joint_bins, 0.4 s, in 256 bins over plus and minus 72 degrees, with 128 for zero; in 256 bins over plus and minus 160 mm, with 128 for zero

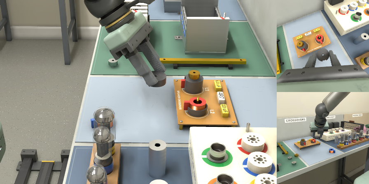R joints -25 9 10 126 -57 37 -80, 475 170 97, 56 -20 -81, -34 -94 0, 41. Torso joints 445. Camera 457 -603 531, -2 85 -53, 100 2 0

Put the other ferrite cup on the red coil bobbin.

140 139 125 115 128 112 102 81 128
